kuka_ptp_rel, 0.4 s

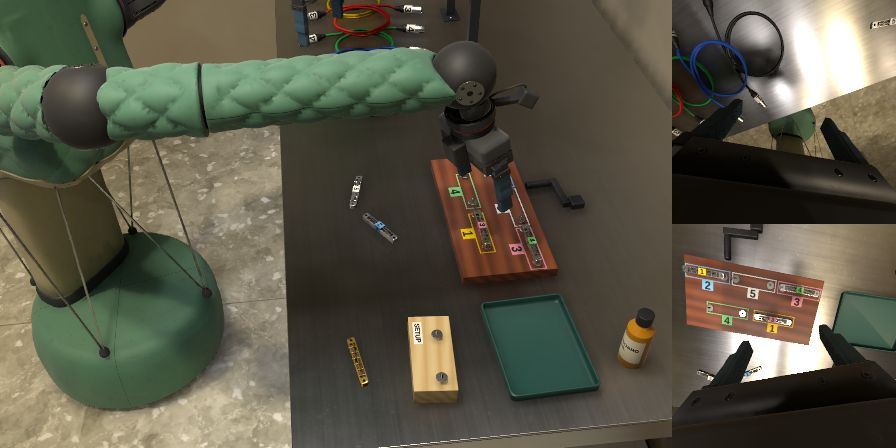R joints 111 12 -111 53 -61 77 -23, 1038 -8 147, 15 17 -97, 86 -52 4, 93. L joints 121 55 -97 121 115 -97 67, 600 229 196, 0 0 -100, 0 -100 0, 110. Torso joints 471. Camera 1335 -841 882, -42 60 -68, 85 52 -6

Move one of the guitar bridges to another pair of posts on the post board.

R: PTP_REL {A1 -5.92, A2 -10.19, A3 -1.44, A4 -18.88, A5 0.15, A6 0.03, A7 10.98}
L: PTP_REL {A1 0.06, A2 -0.06, A3 0.04, A4 0.08, A5 0.04, A6 -0.02, A7 0.15}
